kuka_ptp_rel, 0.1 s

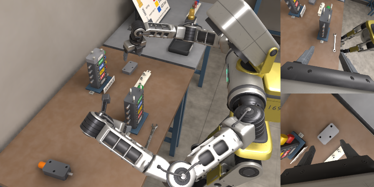R joints 67 42 -54 80 -127 101 73, 561 -329 968, 20 -20 -96, -73 -69 -1, 79. L joints 72 47 -46 72 -69 106 -71, 489 243 1082, -14 -65 -75, -98 22 0, 79. Torso joints 424. Base. Camera 289 853 1856, 14 -71 -69, -98 -19 0

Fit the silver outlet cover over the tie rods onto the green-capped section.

R: PTP_REL {A1 0.36, A2 -1.17, A3 0.78, A4 -3.46, A5 0.26, A6 0.96, A7 3.75}
